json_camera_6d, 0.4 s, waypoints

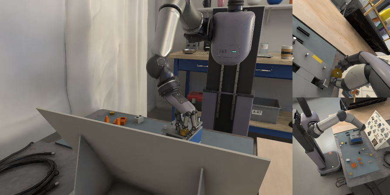R 111 96 610, 0 95 30, 71 22 -68, 18, tips 13 24 104, 21 54 105, 6 55 105, -8 34 51. Base. Camera 1146, 0 -95 -31
{"arm": {"position": [0.111, 0.096, 0.610], "rotation": [0.709, -0.213, 0.672, 0.705, 0.216, -0.675], "gripper": 0.018, "thumb": [0.013, 0.024, 0.104], "index": [0.021, 0.054, 0.105], "middle": [0.006, 0.055, 0.105], "ring": [-0.008, 0.034, 0.051]}, "base": [0.000, 0.000, 0.000]}

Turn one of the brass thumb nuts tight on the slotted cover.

{"arm": {"position": [0.113, 0.097, 0.611], "rotation": [0.993, -0.032, 0.111, 0.115, 0.303, -0.946], "gripper": 0.003, "thumb": [0.015, 0.040, 0.099], "index": [0.019, 0.046, 0.102], "middle": [0.005, 0.044, 0.101], "ring": [-0.008, 0.034, 0.049]}, "base": [0.000, 0.000, 0.000]}
